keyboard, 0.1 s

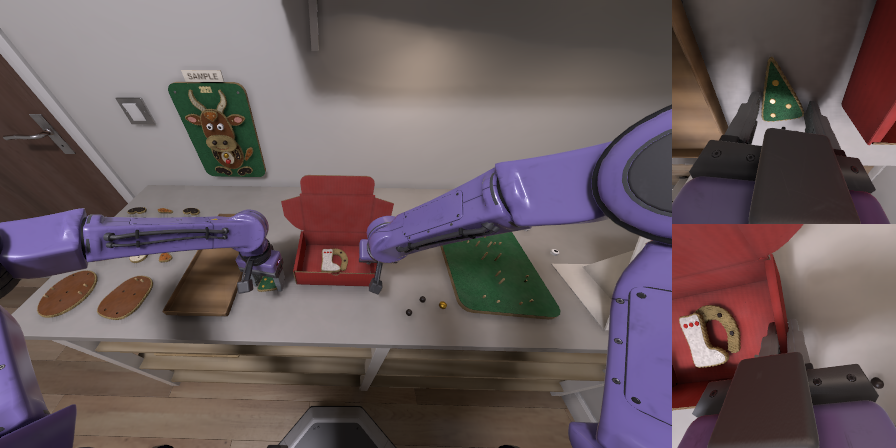R 106 524 382, 1 90 43, 100 0 -3, 13. L -185 549 321, 0 100 0, 98 0 -21, 61. Base. Head 0 45. Camera 562, 0 71 71, 100 0 0

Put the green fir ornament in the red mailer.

R> x13 L> x4
